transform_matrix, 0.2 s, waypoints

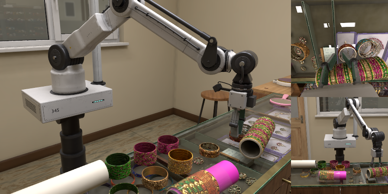R 832 258 894, 0 0 -100, -14 99 0, 21. Camera 1201 -491 1252, -72 63 -28, 66 75 0
matrix: -0.990 -0.139 0.003 0.832 -0.139 0.990 0.002 0.258 -0.003 0.001 -1.000 0.894; gripper: 0.021

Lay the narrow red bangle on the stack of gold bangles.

matrix: -0.990 -0.139 0.003 0.832 -0.139 0.990 0.002 0.258 -0.003 0.001 -1.000 0.893; gripper: 0.000
